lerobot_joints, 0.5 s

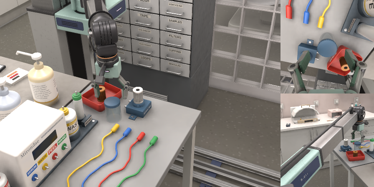R joints 51 100 216 216 0 -100 -160, 601 -686 98, 0 0 -100, -95 -32 0, 82. Torso joints 546. Camera 1161 -1504 812, -39 71 -59, 89 46 -4
{"j1.pos": 51.2, "j2.pos": 99.6, "j3.pos": 216.1, "j4.pos": 216.1, "j5.pos": -0.1, "j6.pos": -99.5, "j7.pos": -159.7, "grip.pos": 86, "t1.pos": 545.9}

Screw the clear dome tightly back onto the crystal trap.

{"j1.pos": 51.3, "j2.pos": 97.2, "j3.pos": 213.7, "j4.pos": 213.7, "j5.pos": -0.1, "j6.pos": -97.1, "j7.pos": -159.7, "grip.pos": 86, "t1.pos": 545.9}
